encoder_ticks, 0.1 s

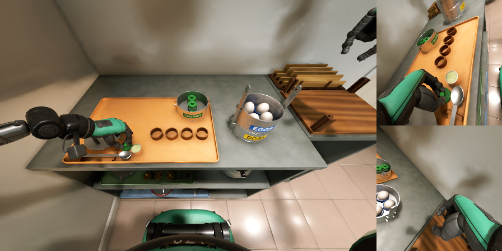R joints 145 80 -112 87 101 -76 -7, 524 -453 1098, -1 0 -100, 97 26 -1, 15, tips 15 26 125, 15 68 126, 6 43 74, -10 40 66, -22 39 60. L joints 84 91 -92 132 79 -41 -3, 396 239 828, -2 2 -100, -71 71 3, 7, tips 15 -34 125, 24 -56 126, 6 -55 125, -10 -40 65, -21 -39 59. Torso joints 202. Base. Head 0 42. Camera 158 0 1243, 62 0 -79, 0 -100 0
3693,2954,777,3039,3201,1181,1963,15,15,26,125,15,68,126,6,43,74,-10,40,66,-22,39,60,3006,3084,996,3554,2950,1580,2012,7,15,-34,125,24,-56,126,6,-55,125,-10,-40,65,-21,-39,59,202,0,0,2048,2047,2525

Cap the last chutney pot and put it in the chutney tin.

3693,2953,777,3039,3201,1181,1964,14,15,26,124,15,68,126,6,43,74,-10,40,66,-21,39,59,3007,3085,997,3554,2951,1577,2010,0,16,-40,123,23,-53,125,6,-53,126,-10,-40,62,-21,-39,56,202,0,0,2048,2047,2525
